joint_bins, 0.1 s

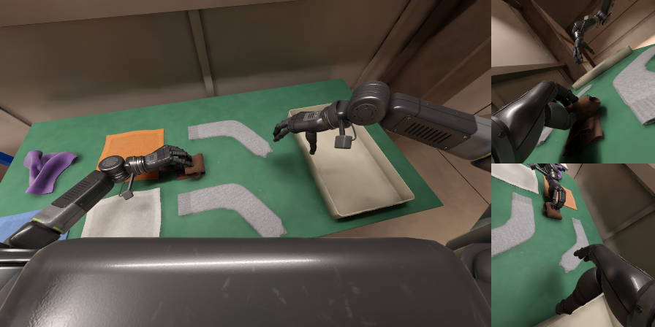R joints 74 64 -80 124 84 -52 -5, 374 -155 971, 0 1 -100, 44 90 1, 96, tips 15 -15 121, 21 107 124, 4 109 124, -12 109 120, -28 107 100. L joints -1 56 -21 95 144 -53 -104, 362 222 860, 23 -65 -72, -24 68 -69, 5, tips 17 -39 124, 27 -59 127, 4 -59 127, -13 -51 122, -27 -52 109. Torso joints 333. Base. Head 0 60. Camera 64 0 1407, 48 0 -88, 0 -100 0

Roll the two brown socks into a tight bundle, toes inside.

128 128 128 128 128 128 128 255 128 128 128 128 128 128 128 128 128 128 128 128 128 128 128 128 128 128 129 128 128 128 9 128 132 129 128 126 129 128 128 128 128 127 127 128 129 128 128 128 128 128 128 128
